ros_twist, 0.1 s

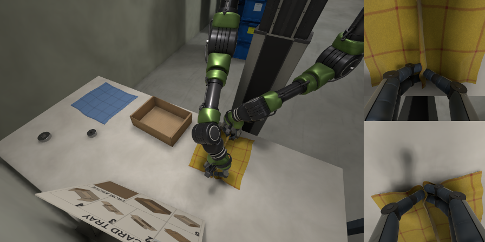R 549 13 14, 0 -2 -100, -4 -100 2, 0, tips 0 -7 142, 12 8 144, -12 8 144. L 335 -15 15, 0 1 -100, -3 -100 -1, 0, tips 0 7 142, 12 -8 144, -12 -7 144. Base. Camera 867 71 693, -54 -37 -76, -55 83 -2

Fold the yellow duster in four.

right_twist: {linear: {x: -0.003, y: -0.002, z: 0.031}, angular: {x: 0.00, y: 0.00, z: 0.00}}
right_gripper: {position: 0.000}
right_thumb: {thumb_x: 0.000, thumb_y: 0.000, thumb_z: 0.000}
right_index: {index_x: 0.000, index_y: 0.000, index_z: 0.000}
right_middle: {middle_x: 0.000, middle_y: 0.000, middle_z: 0.000}
left_twist: {linear: {x: 0.002, y: 0.003, z: 0.027}, angular: {x: 0.00, y: 0.00, z: 0.00}}
left_gripper: {position: 0.000}
left_thumb: {thumb_x: 0.000, thumb_y: 0.000, thumb_z: 0.000}
left_index: {index_x: 0.000, index_y: 0.000, index_z: 0.000}
left_middle: {middle_x: 0.000, middle_y: 0.000, middle_z: 0.000}
cmd_vel: {linear: {x: 0.000, y: 0.000}, angular: {z: 0.00}}
